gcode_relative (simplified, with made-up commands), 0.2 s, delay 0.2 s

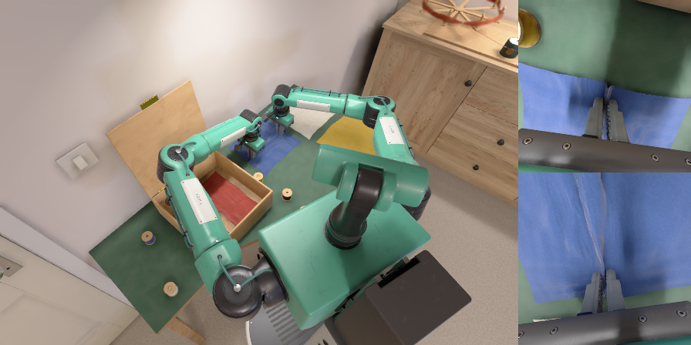R 684 -246 14, 0 0 -100, 94 34 0, 7. L 628 -68 13, 0 0 -100, 94 35 1, 7. Base. Camera -95 275 1019, 51 -27 -82, -49 -87 -2

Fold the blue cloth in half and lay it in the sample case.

T1 G91 G1 X-0.4 Y-0.3 Z3.4
T2 G91 G1 X1.3 Y-0.4 Z3.9 A0.0 B0.0 C0.0 S0.0
